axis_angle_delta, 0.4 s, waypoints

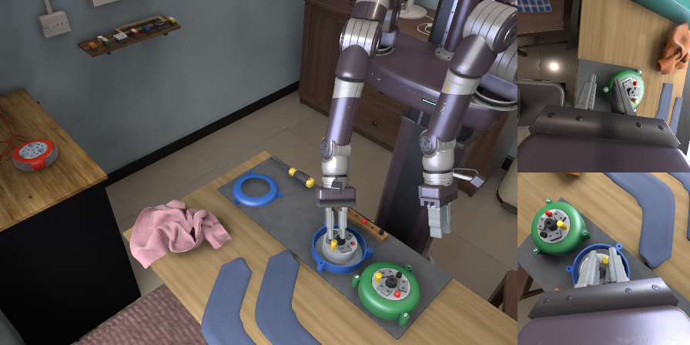R 492 77 117, 39 47 -79, 77 -64 0, 21. L 329 267 168, 26 45 -85, 96 -6 26, 29. Base. Camera 1125 474 976, -50 -55 -67, -74 67 0

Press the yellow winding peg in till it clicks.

right position: 0.0 0.1 0.2; rotation: 0.70 0.61 0.37 0.2
left position: 0.0 0.0 0.0
base: 0.0 0.0 0.0
